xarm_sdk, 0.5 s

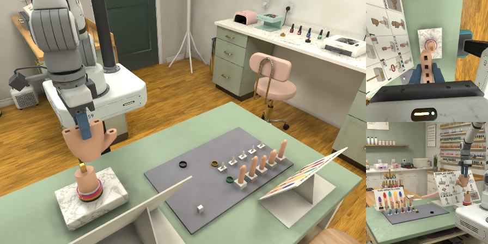R 466 -126 1125, 1 -1 -100, -100 1 -1, 28. Base. Camera 975 -214 1478, -66 48 -58, 59 81 0
arm.set_servo_cartesian([466.2, -126.2, 1125.1, -179.5, -0.3, -90.5])
arm.set_gripper_position(214)
base.move(0.0, 0.0, 0.0)

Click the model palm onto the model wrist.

arm.set_servo_cartesian([443.3, -150.3, 1104.7, -179.7, -0.6, -90.5])
arm.set_gripper_position(0)
